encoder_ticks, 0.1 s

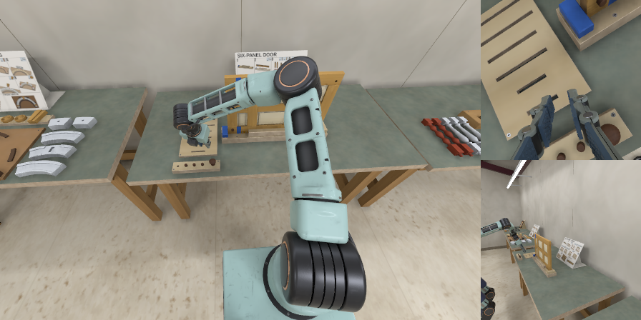R joints 10 67 63 98 83 -63 108, 587 252 93, 42 -7 -90, -29 -96 -6, 24. Torso joints 361. Base. Camera -6 129 729, 61 -5 -79, -8 -100 0
2163,2815,2766,3165,2990,1327,3278,24,361,0,0,2048

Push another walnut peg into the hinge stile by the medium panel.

2150,2847,2801,3075,3116,1297,3187,24,361,0,0,2048
